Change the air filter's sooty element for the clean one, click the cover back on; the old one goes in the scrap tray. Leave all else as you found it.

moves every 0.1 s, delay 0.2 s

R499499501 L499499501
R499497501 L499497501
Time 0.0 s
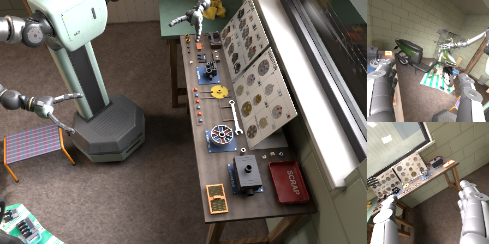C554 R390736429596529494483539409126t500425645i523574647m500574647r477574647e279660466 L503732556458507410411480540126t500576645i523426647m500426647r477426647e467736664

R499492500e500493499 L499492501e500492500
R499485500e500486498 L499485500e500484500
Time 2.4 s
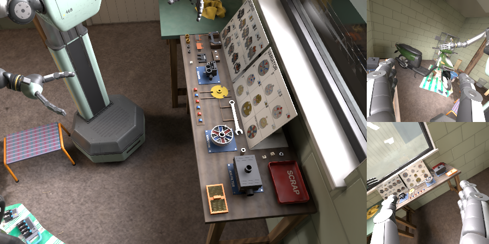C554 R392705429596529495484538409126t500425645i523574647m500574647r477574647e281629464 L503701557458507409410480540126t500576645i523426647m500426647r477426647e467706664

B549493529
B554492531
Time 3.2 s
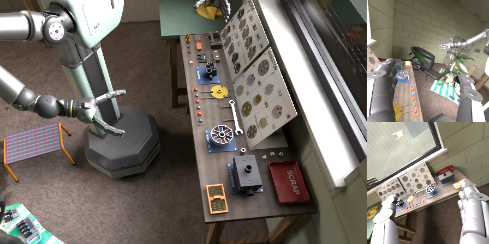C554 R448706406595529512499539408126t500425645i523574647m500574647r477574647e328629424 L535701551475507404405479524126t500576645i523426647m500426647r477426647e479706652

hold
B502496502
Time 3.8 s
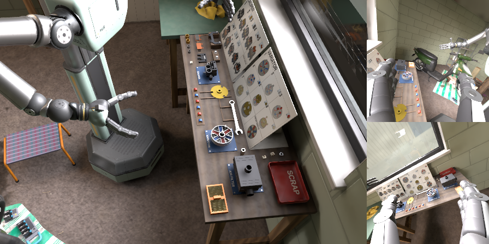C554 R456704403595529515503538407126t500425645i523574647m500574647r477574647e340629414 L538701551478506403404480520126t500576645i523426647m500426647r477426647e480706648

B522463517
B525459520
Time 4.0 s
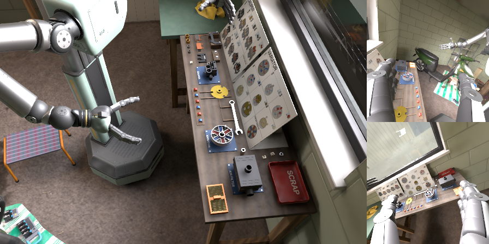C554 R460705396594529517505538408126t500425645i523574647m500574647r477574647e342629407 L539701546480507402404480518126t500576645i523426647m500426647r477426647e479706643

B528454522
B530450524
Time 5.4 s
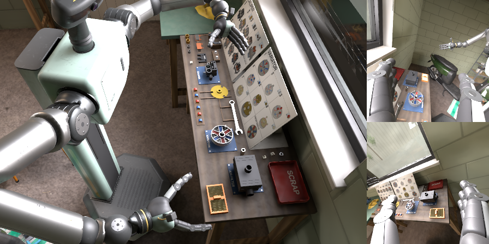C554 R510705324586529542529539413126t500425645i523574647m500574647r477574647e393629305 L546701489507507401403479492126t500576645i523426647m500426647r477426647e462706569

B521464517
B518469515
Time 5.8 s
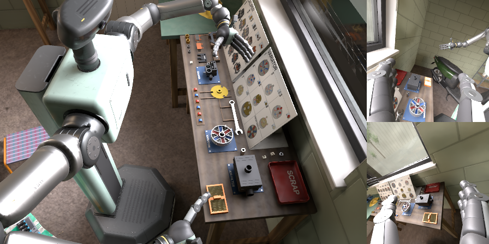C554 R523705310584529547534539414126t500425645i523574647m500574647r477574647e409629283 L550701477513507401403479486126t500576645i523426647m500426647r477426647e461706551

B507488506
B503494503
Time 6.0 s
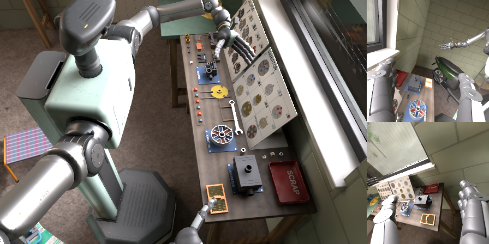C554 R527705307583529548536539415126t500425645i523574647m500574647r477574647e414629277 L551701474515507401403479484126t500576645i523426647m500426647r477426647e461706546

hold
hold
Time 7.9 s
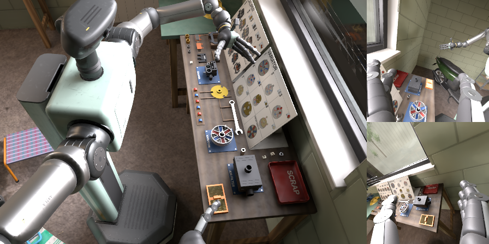C554 R529705306582529549537539415126t500425645i523574647m500574647r477574647e417629273 L551701473515507401404479483126t500576645i523403634m500426647r477403634e461706543

Ri500504499r500504499
Ri500512494r500512494
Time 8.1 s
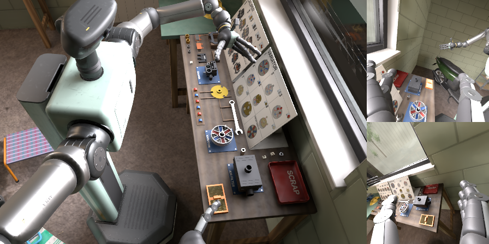C554 R529705306582529549537539415126t500425645i523574647m500574647r477574647e417629273 L551701473515507401404479483126t500576645i523399630m500426647r477399630e461706543

Ri500518490r500518490
Ri500517490r500517490
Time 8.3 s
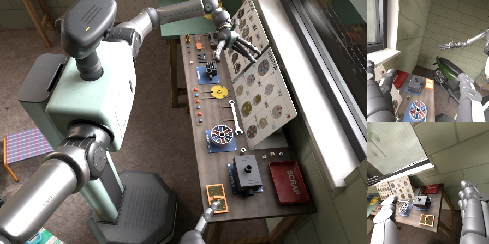C554 R529705306582529549537539415126t500425645i523576646m500574647r477576646e417629273 L551701473515507401404479484126t500576645i523398629m500426647r477398629e461706543

Ri500513491r500513491
Ri500511492r500511492
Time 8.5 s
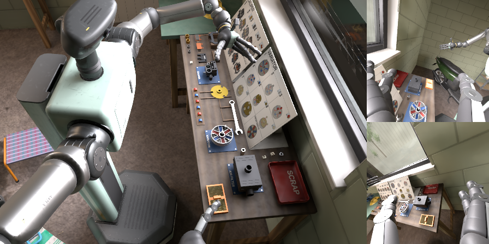C554 R529705306582529549537539415126t500425645i523588640m500574647r477588640e417629273 L551701473515507401404479484126t500576645i523398629m500426647r477398629e461706543

Ri500508493r500508493
Ri500506495r500506495
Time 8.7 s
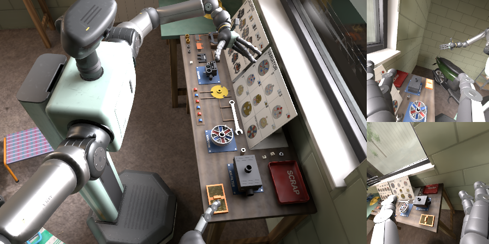C554 R529705306582529549537539415126t500424645i523595635m500574647r477595635e417629273 L551701473515507401404479484126t500576645i523398629m500426647r477398629e461706543

R499500500t500501500i500503498m500499500r500503498 Lt500499500m500501500
R501506502499502501500t500505500m500496500 L501504496501498500500t500496500m500505500
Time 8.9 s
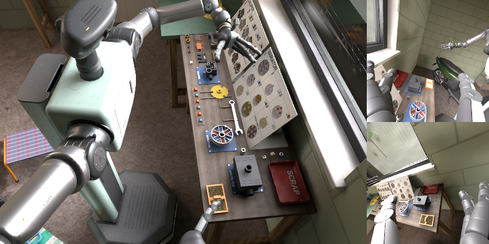C554 R529705306582529549537539415126t500424645i523600631m500574647r477600631e417629273 L551701473515507401404479484126t500576645i523398629m500426647r477398629e461706543

R503515504499504502500t500508500m500493500 L504511492502496500500t500492500m500508500
R507527508498505504500t500510500m500491500 L507518486504494500500t500490500m500510500
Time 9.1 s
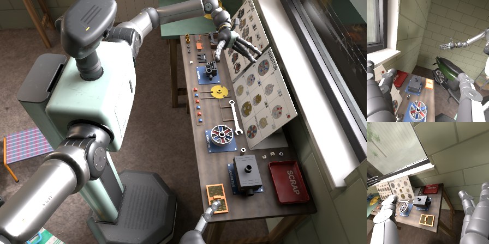C554 R529706306583529548536538415126t500425645i523603629m500573647r477603629e417629273 L551701473516507402404480483126t500575645i523398629m500427647r477398629e461706543

R511538511497507506500t500510500m500490500 L509524481505493500500t500490500m500510500
R512543516497507506500t500509500m500489500 L511529478506491500500t500491500m500510500
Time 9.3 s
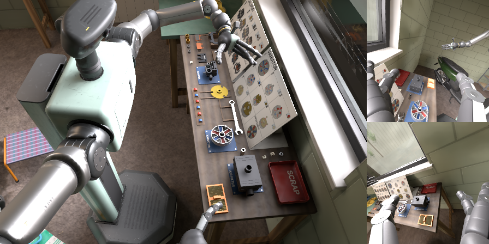C554 R531710307583532545532538413119t500431645i523603629m500568647r477603629e418631272 L553705471519509402404480479119t500569645i523398629m500433647r477398629e460708542

R512543519496506507500t500507499m500490499 L512530476506490500500t500493500m500510500
R512541522495505507500t500506499m500489499 L511530474506490500500t500494500m500511500
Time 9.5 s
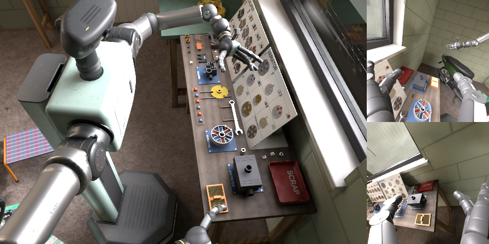C554 R534719310584537540526538411107t500437646i523603629m500561647r477603629e422636269 L556711466525513404406481473106t500563646i523398629m500439647r477398629e460712541

R512540525495505507500t500506500m500489500 L510530474507489500500t500494499m500511500
R510533523496504507500t500507500m500489500 L509525477506490500500t500493499m500511500
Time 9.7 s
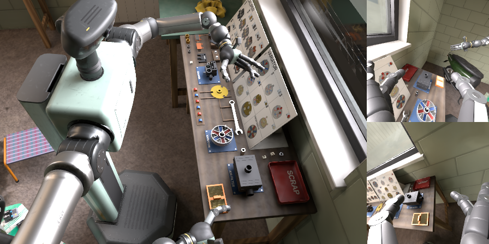C554 R537729314584542535520536409096t500441645i523603629m500554647r477603629e426645264 L559718461532517407408482465096t500559646i523398629m500446647r477398629e459716539

R508526519496502506500t500508500m500489500 L506520480505492501500t500492499m500511500
R507523516495502505500t500509500m500489500 L505518482505494501500t500492500m500511500
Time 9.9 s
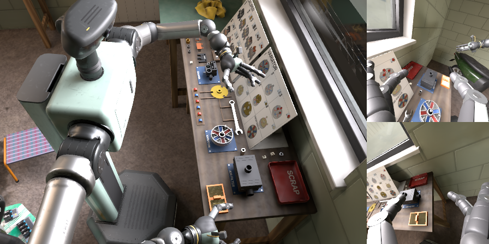C554 R540738320582548531515534407086t500444645i523603629m500548646r477603629e428658260 L561725455539522411411484457086t500556645i523398629m500453647r477398629e459720536

R507524517495502505500t500509500m500489500 L505519482504493501500t500491500m500505500
R508525521495501505500t500509500m500488500e509574514 L505520480505492501500t500491500m500505500
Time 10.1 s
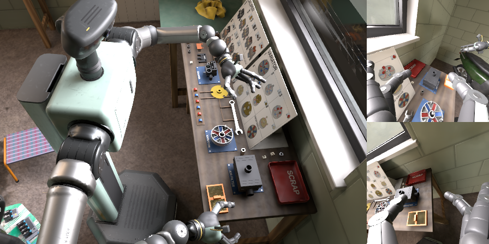C554 R542744323581552528512531406075t500448645i523603629m500541646r477603629e428673259 L563729451544526414414485452075t500552645i523398629m500459647r477398629e459723534

R509526525494500505500t500509500m500488500e524552514 L506521478505492501500t500491500
R509525525493500505500t500509500m500489500e534529510 L505520478505493502500t500491500
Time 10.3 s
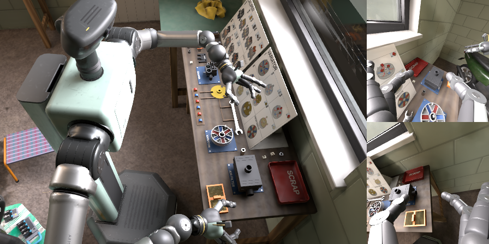C554 R544749327579556524509528405064t500453645i523603629m500534647r477603629e427692260 L565734447548529417417485446067t500547645i523398629m500463647r477398629e460726532

R508524524492500505500t500509500m500495500e537518509 L504519478505493502500t500498500m500505499
R508523522492500504500t500510500m500497500e537515511 L503517478505493502500t500487498i500502502m500523494r500502502
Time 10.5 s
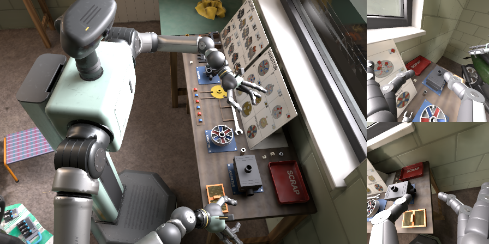C554 R546756333577560522509524403052t500458645i523603629m500527647r477603629e431704263 L566739442553532421420487441060t500542645i523398629m500465647r477398629e460729529

R510527524491500504500t500511500e543515514 L501519474506492503500t500498500i500499500m500499500r500499500
R512530526488500505500t500512499e549517519 L500523470507490503500t500498500m500494501
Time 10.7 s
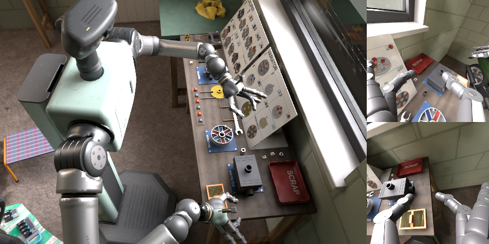C554 R548761338575564518508518402043t500463645i523603629m500524647r477603629e440708265 L568743437556536426424488437054t500540645i523398629m500468646r477398629e462732526

R511526523489500504500t500508498i500499501m500488497r500499501e543513520 L499524467507490504500m500489502
R508519516492500502500t500501500i500499500m500499500r500499500e531508516 L498523465508490505500
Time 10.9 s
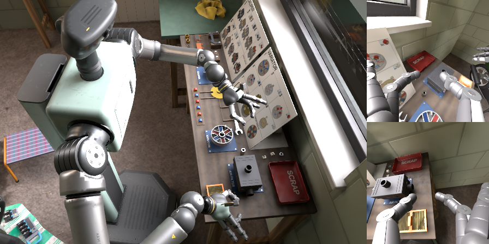C554 R551768343573567513507511401036t500469645i523603629m500523647r477603629e449711268 L568748431560541431428489431044t500535645i523397629m500474645r477397629e464736523

R503510508495500501500t500502500e517505510 L495522464508490505500
Rt500502500i500501499r500501499 L492521462508490505500
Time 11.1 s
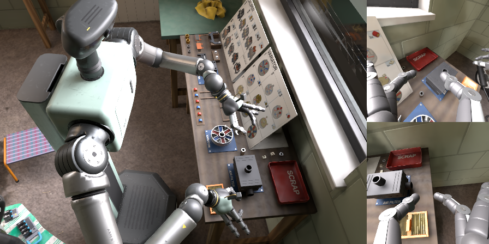C554 R553773347571570507507503400026t500474644i523603629m500518645r477603629e458714273 L569753423563547438434491425051t500536645i523397629m500467646r477397629e465741516

Rt500503500i500502498r500502498 L490520462508491506500e511517461
R499499500 L488519464508491507500e513514463
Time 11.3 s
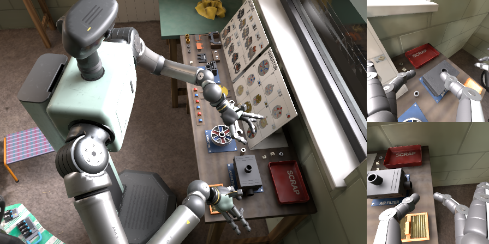C554 R554775349571570505507500400029t500474645i523599632m500520646r477599632e462715275 L568759415566553446440493420051t500536645i523397629m500467646r477397629e468746509

Ri500504496r500504496 L487518466508492507500e513511465
Ri500504496r500504496 L486516467508493507500e515507468
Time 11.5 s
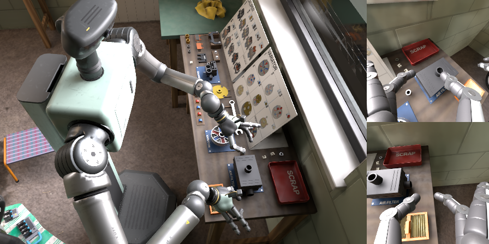C554 R554775349571570505507500400028t500475645i523599632m500521646r477599632e462715275 L566763407566559454446495416051t500536645i523397629m500467646r477397629e470750500

L488512474506494506500
L490507482504496504500
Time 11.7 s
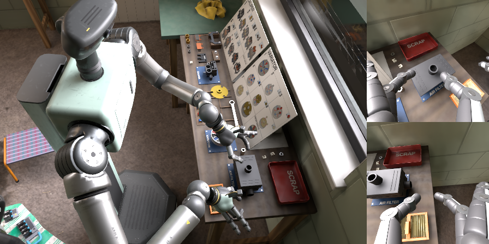C554 R554775349571570505507500400028t500476645i523599632m500521646r477599632e463715275 L563768399565565462452497413052t500536645i523397629m500466646r477397629e472752493

L493504490503498502500
hold
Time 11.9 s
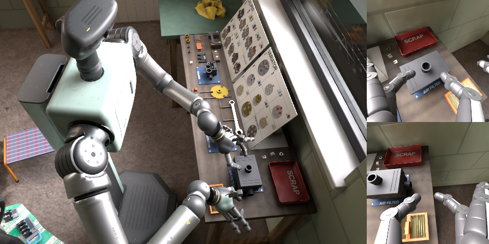C554 R554775348571570505507500400028t500476645i523599632m500521646r477599632e463715275 L560770394564569467455499411052t500536645i523397629m500466646r477397629e476753487

hold
hold
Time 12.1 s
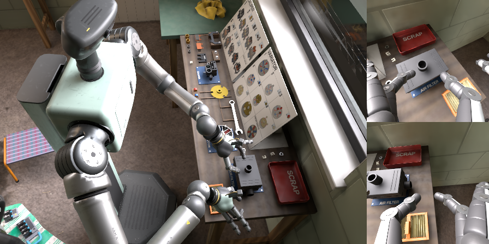C554 R554775349571570505507500400028t500476645i523599632m500521646r477599632e463715275 L559771392564571469456500410052t500536645i523397629m500466646r477397629e478753485

hold
hold
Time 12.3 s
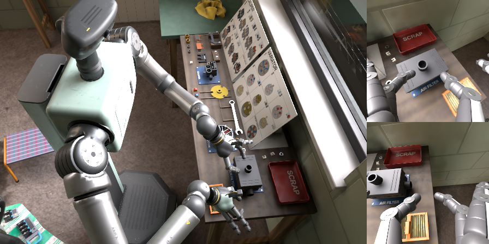C554 R554775349571570505507500400028t500476645i523599632m500521646r477599632e463715275 L559771392564571469456500410052t500536645i523397629m500466646r477397629e478753485

R498499501
L499498501
hold
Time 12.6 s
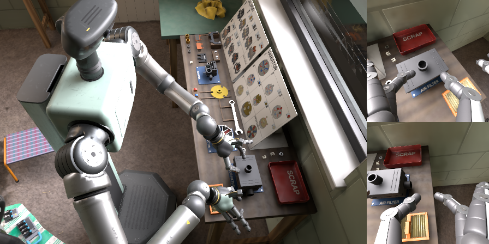C554 R554775349571570505507500400028t500476645i523599632m500521646r477599632e463715275 L559771392564571469456500410052t500536645i523397629m500466646r477397629e478753485

hold
hold
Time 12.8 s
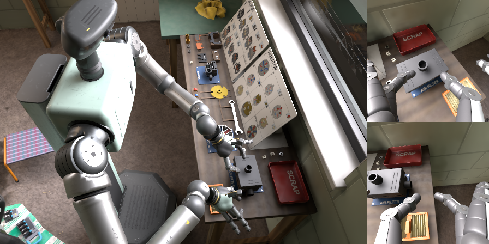C554 R554775349571570505507500400028t500476645i523599632m500521646r477599632e462715275 L560771393564571469456500410052t500536645i523397629m500466646r477397629e478753485

L507507502500499500500t500497500m500502500
L515514503500498500500t500494500m500505500
L518517502t500495500
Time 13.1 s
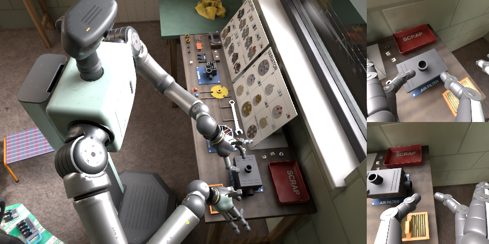C554 R554775349571570505507500400028t500476645i523599632m500521646r477599632e462715275 L559771393564571469456500410052t500536645i523397629m500466646r477397629e478753485

L516517500499499500500t500495500m500505500
L512516498t500495500m500505500
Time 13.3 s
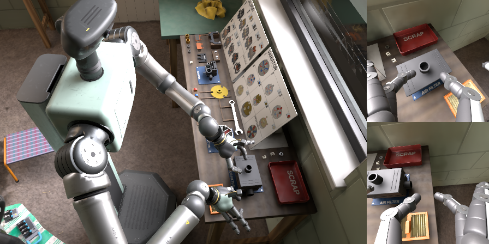C554 R554775349571570505507500400028t500476645i523599632m500521646r477599632e462715275 L563774393564571470458500409048t500534645i523397629m500468646r477397629e480752486

L508513498t500495500m500505500
L504507499t500495500m500504500
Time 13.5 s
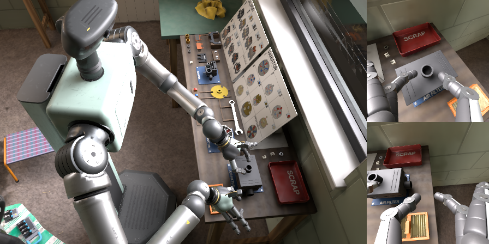C554 R554775349571570505507500400028t500476645i523599632m500521646r477599632e462715275 L567778393564571470458500409042t500531645i523397629m500471646r477397629e481751485

Lt500495500m500504500e505498500
Lt500495500m500504500
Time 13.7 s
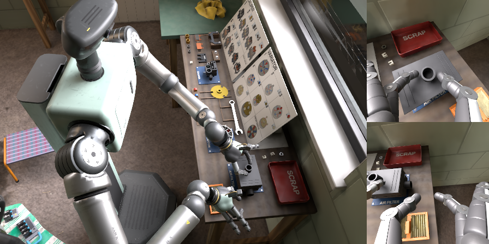C554 R554775349571570505507500400028t500476645i523599632m500521646r477599632e462715275 L569781392564571470458500409036t500528645i523397629m500474646r477397629e482751485

Lt500495500m500504500
Lt500500499m500504500
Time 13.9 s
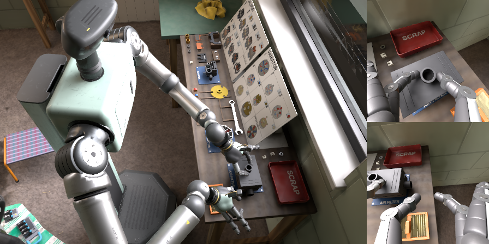C554 R554775349571570505507500400028t500476645i523599632m500521646r477599632e462715275 L570782392564571470458500409031t500525645i523397629m500476646r477397629e483750485

Lt500499500m500501500
Lt500483494i500502502m500524490r500502502
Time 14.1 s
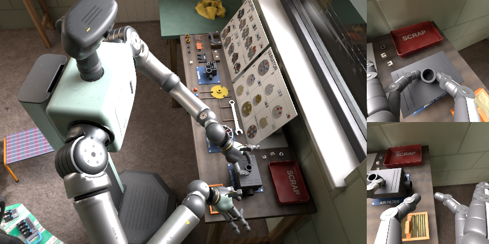C554 R554775349571570505507500400028t500476645i523599632m500521646r477599632e462715275 L570781392564571470458500409027t500524645i523397629m500479647r477397629e483750485

Lt500468485i500505504m500542475r500505504
L498498501t500461477i500507506m500551461r500507506
L498496501i500506505m500550462r500506505
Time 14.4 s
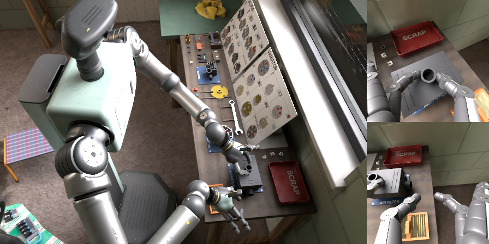C554 R554775349571570505507500400028t500476645i523599632m500521646r477599632e462715275 L570782392564571470458500409024t500522645i523398630m500481646r477398630e483750485

L498492501t500462477i500506505m500551461r500506505
L498486502500500500500t500462478i500506505r500506505
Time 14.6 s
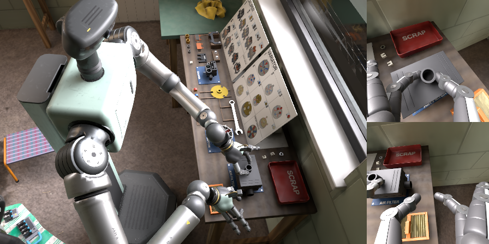C554 R554775349571570505507500400028t500476645i523599632m500521646r477599632e462715275 L570782392564571470458500409022t500521644i523402633m500481646r477402633e483750485

L498479502i500506505r500506505
L498482501
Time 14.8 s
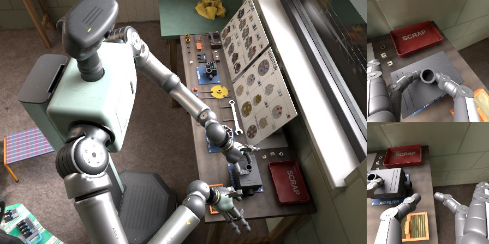C554 R554775349571571505507500400028t500476645i523599632m500521646r477599632e462715275 L570780392564571471459500409022t500520644i523405636m500481646r477405636e483751485

L500479503
L499473508
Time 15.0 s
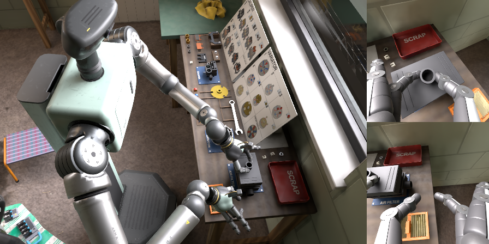C554 R554774349571570505507500400028t500476645i523599632m500521646r477599632e462715275 L569776392564571471459500409022t500520644i523409639m500481646r477409639e482751484

R501499505e507500503 L495475522500498500500e484508493
R502499515e516499508 L490486539500495500500
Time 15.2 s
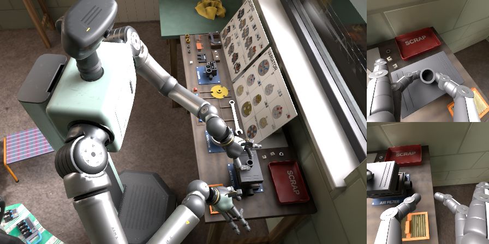C554 R554775349571570505507500400028t500476645i523599632m500521646r477599632e462715275 L569771393564571470458500409022t500520644i523412641m500481646r477412641e481752481

R505499528e528500515 L488494551500493500500
R509500540500499499500e538500523 L488498555500493500500
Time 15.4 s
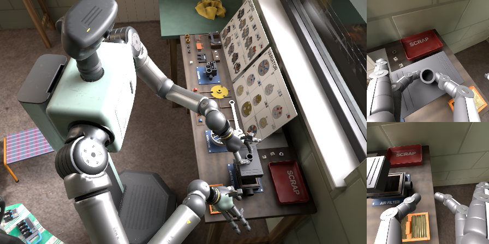C554 R554775350571570505507500400028t500476645i523599632m500521646r477599632e463715275 L568766399565571472460500408022t500520644i523412641m500481646r477412641e478754480

R511501547e546497530 L489499554500494500500
R512502549500499499500e548494536 L489498551500494500500
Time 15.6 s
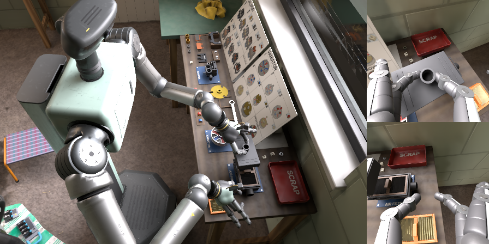C554 R556775357571570506507500400028t500476645i523599632m500521646r477599632e469715278 L565766411566571475465500406022t500520644i523413641m500481646r477413641e471756483

R512501549e547493541 L489498545501494500500
R511501548499499499500e540497543 L491498534501495500500
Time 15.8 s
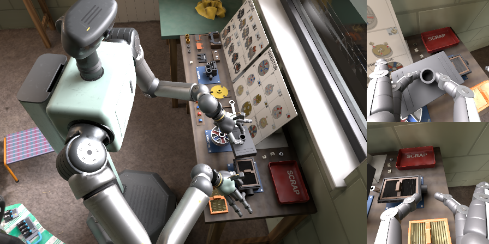C554 R559775368572569506508500400028t500476645i523599632m500521646r477599632e479715285 L563766422567571478469499405022t500520644i523413641m500481646r477413641e462758485

R509500542 L495499521
R506500531
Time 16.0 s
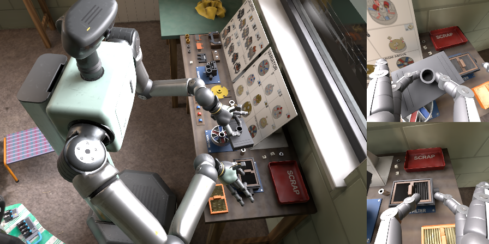C554 R562776379572569506509500400028t500476645i523599632m500521646r477599632e489713293 L561765432568571481473500404022t500520644i523413641m500481646r477413641e454760483

R503500518
R501499507 L499498499
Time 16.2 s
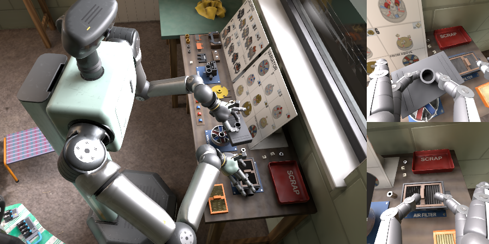C554 R564776387572569506509499400028t500476645i523599632m500521646r477599632e495714302 L560766436568571482475500403022t500520644i523413641m500481646r477413641e451760482

R499499501
hold
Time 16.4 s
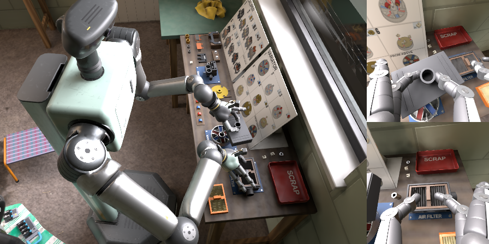C554 R565776391572569506509499400028t500476645i523599632m500521646r477599632e497716306 L560766435568571482475500403022t500520644i523413641m500481646r477413641e451760482

R499499499
hold
